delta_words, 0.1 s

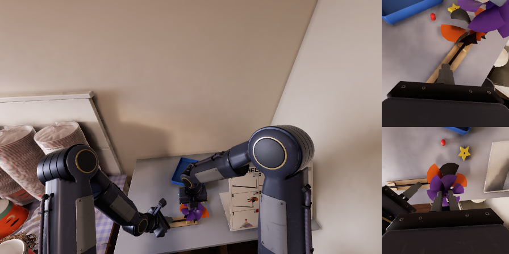R 8 658 326, 0 100 0, 99 0 12, 15. L -100 762 312, 44 82 37, 64 0 -77, 0. Base. Camera 793, 0 57 82, 100 0 0

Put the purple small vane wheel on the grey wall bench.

R left 3 up 26 away 4 ccw 1 close 15 L down 2 tipaway 0 open 1 B500500500
